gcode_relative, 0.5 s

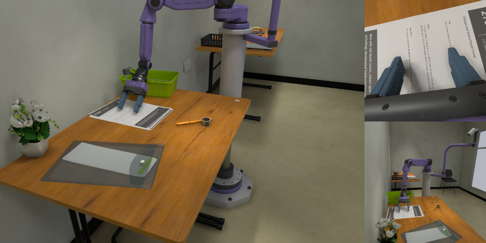R 566 75 22, 53 46 -71, 66 -75 1, 72. Camera 775 1186 526, -34 -82 -46, -92 39 0

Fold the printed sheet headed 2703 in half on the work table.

G91 G1 X-0.9 Y1.3 Z-3.2 A0.3 B0.4 C0.0 S67.1
